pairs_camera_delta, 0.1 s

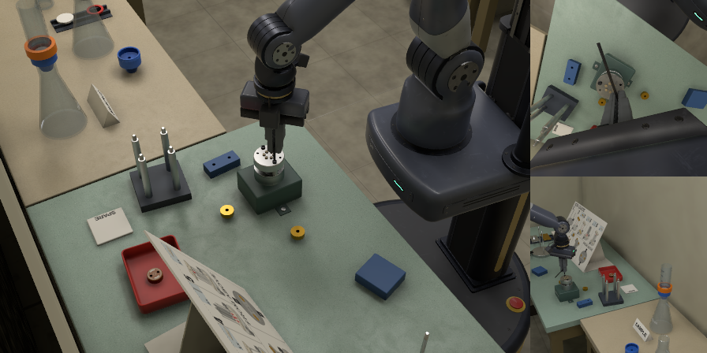R 18 -58 1265, 2 70 72, 97 18 -19, 3. Base. Camera 1009, -2 -70 -72

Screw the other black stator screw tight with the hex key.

position x=-3 y=+0 z=+1 rotation rx=-0.5 ry=-18.5 rz=-19.0 grip=-3 | base forward=+0 left=+0 turn_left=+0.0
